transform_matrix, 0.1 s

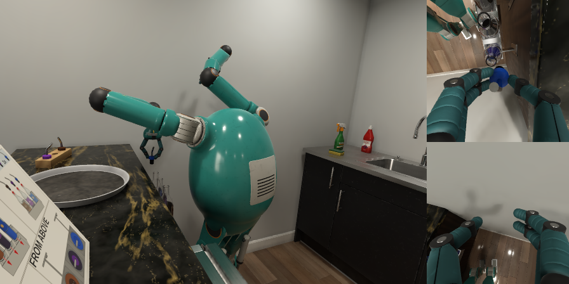R 439 -240 1391, 68 0 -73, -1 -100 -1, 50, tips 0 -34 146, 12 33 147, -12 33 147. L 325 200 1010, 1 1 -100, 50 87 1, 22, tips 0 24 144, 12 -15 146, -12 -15 146. Base. Camera -767 849 1373, 70 -69 -22, -69 -72 5
right matrix: 0.733 -0.013 0.681 0.439 -0.015 -1.000 -0.004 -0.240 0.681 -0.007 -0.733 1.391; gripper: 0.050; thumb: 0.000 -0.034 0.146; index: 0.012 0.033 0.147; middle: -0.012 0.033 0.147
left matrix: -0.867 0.498 0.005 0.325 0.498 0.867 0.006 0.200 -0.002 0.008 -1.000 1.010; gripper: 0.022; thumb: 0.000 0.024 0.144; index: 0.012 -0.015 0.146; middle: -0.012 -0.015 0.146
base: 0.000 0.000 0.000

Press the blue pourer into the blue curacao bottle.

right matrix: 0.733 -0.013 0.680 0.440 -0.015 -1.000 -0.003 -0.240 0.680 -0.008 -0.733 1.390; gripper: 0.051
left matrix: -0.867 0.499 0.007 0.316 0.499 0.867 0.003 0.189 -0.005 0.006 -1.000 0.979; gripper: 0.007; thumb: 0.000 -0.007 0.130; index: 0.012 0.011 0.134; middle: -0.012 0.013 0.132
